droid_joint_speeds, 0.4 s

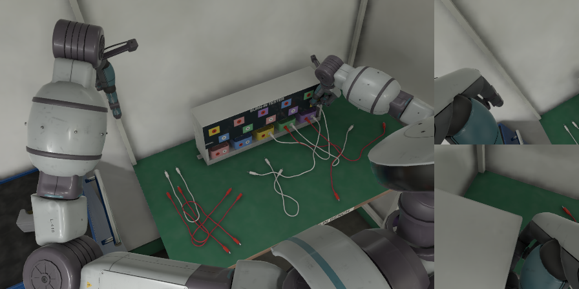R joints 59 43 -46 75 42 -90 122, 809 -429 124, 28 37 -89, -8 -91 -40, 0, tips 21 47 133, 28 71 137, 9 56 78. L joints 86 54 -35 101 64 -104 30, 686 376 606, 0 0 -100, -100 0 0, 84, tips 22 14 152, 22 -126 154, 8 -55 93. Torso joints 555. Base. Camera -124 405 1190, 64 -25 -73, -43 -90 -8

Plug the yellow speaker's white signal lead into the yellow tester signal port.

[-0.02, 0.04, 0.01, 0.07, 0.01, -0.03, 0.02, 0.97, 0.000, -0.017, 0.001, -0.001, 0.015, 0.000, 0.000, -0.001, 0.005, 0.00, 0.01, 0.01, 0.01, 0.01, 0.00, 0.00, 0.30, 0.000, 0.000, 0.000, 0.000, 0.000, 0.000, 0.000, 0.000, 0.000, -0.001, 0.001, 0.000, 0.002]
